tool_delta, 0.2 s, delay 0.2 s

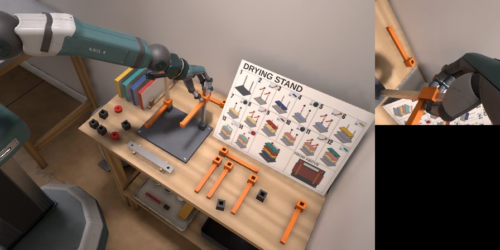R 58 689 658, 41 86 -29, 57 1 82, 19, tips 15 29 123, 24 64 125, 6 64 125. Base. Camera 874, 0 79 61, 100 -1 0

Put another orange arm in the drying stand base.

R542502572500500500485t501519494i499491497m499491496 B500500500
